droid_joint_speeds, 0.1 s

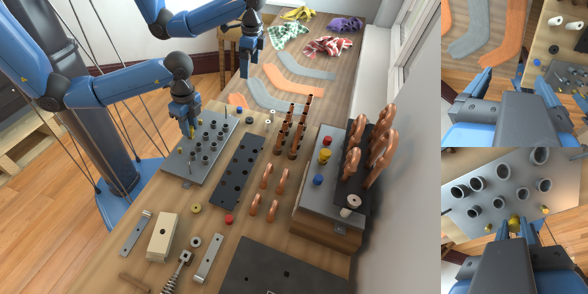R joints -35 3 98 0 -102 45, 387 1 60, 0 -1 -100, -17 -99 1, 27. L joints 10 11 104 0 -114 -10, 483 286 142, 0 0 -100, 0 -100 0, 94. Torso joints 793. Base. Camera 736 -473 628, -30 59 -75, 91 42 -3

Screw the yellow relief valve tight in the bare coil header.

[0.01, 0.00, 0.00, 0.01, 0.00, 1.98, 1.00, 0.00, 0.00, 0.00, 0.00, 0.00, 0.00, 0.00, 0.000, 0.000, 0.000, 0.00]
